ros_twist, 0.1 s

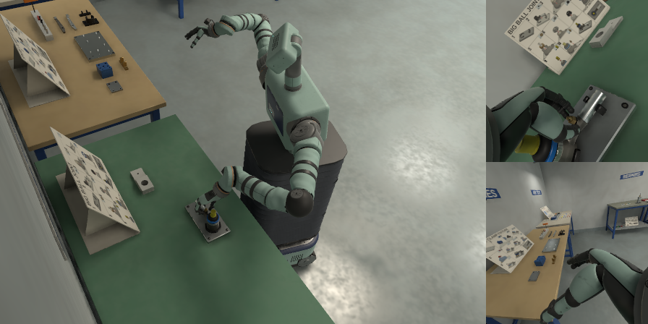R 358 -459 1148, 78 9 -62, 1 -99 -13, 81, tips 13 -10 103, 18 89 104, 3 90 105. L 463 265 879, -1 -1 -100, -100 -7 1, 21, tips 13 -23 104, 20 -56 105, 5 -56 105. Base. Camera 717 1206 2235, -25 -62 -74, -95 30 8

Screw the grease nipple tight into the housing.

right_twist: {linear: {x: 0.000, y: 0.000, z: 0.000}, angular: {x: 0.00, y: 0.00, z: 0.00}}
right_gripper: {position: 0.081}
right_thumb: {thumb_x: 0.000, thumb_y: 0.000, thumb_z: 0.000}
right_index: {index_x: 0.000, index_y: 0.000, index_z: 0.000}
right_middle: {middle_x: 0.000, middle_y: 0.000, middle_z: 0.000}
left_twist: {linear: {x: -0.006, y: 0.002, z: 0.000}, angular: {x: 0.00, y: 0.00, z: 1.93}}
left_gripper: {position: 0.017}
left_thumb: {thumb_x: 0.000, thumb_y: -0.010, thumb_z: 0.000}
left_index: {index_x: 0.000, index_y: 0.000, index_z: 0.000}
left_middle: {middle_x: 0.000, middle_y: -0.010, middle_z: 0.000}
cmd_vel: {linear: {x: 0.000, y: 0.000}, angular: {z: 0.00}}
